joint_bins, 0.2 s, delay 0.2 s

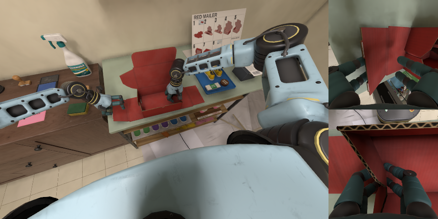R joints 97 41 -124 99 -89 58 149, 464 -161 18, 1 0 -100, 4 100 0, 0, tips 17 -6 130, 19 7 130, -19 8 128, -19 -5 129. L joints 88 49 -113 98 -70 48 -54, 468 153 38, -1 -49 -87, -2 -87 49, 52, tips 19 34 117, 19 -34 117, -19 -34 117, -19 34 117. Torso joints 700. Base. Head -17 61. Camera 115 23 571, 46 -17 -87, -30 -95 3

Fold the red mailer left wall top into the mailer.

128 128 128 128 127 128 128 0 128 128 128 128 128 128 128 128 128 128 128 128 133 131 132 137 143 122 126 150 128 131 132 128 124 134 128 124 134 128 131 133 129 128 128 128 128 128
